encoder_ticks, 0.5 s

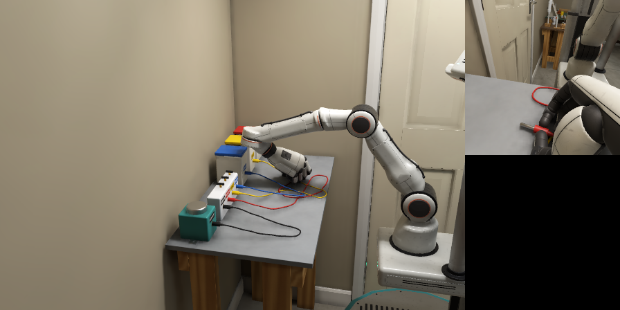R joints 4 30 78 -82 148 133, 521 -162 850, -8 -48 -87, -99 14 1, 0, tips 24 50 154, 26 78 156, 9 61 97, -14 57 87, -30 57 78. Torso joints 283. Base. Camera 282 1539 1624, 27 -89 -36, -96 -27 -4
2089,2393,2933,1115,3734,3562,0,24,50,154,26,78,156,9,61,97,-14,57,87,-30,57,78,283,0,0,2048

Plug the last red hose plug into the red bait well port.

2101,2341,2945,1071,3689,3475,0,26,62,149,28,66,151,9,62,90,-14,58,81,-30,59,72,283,0,0,2048
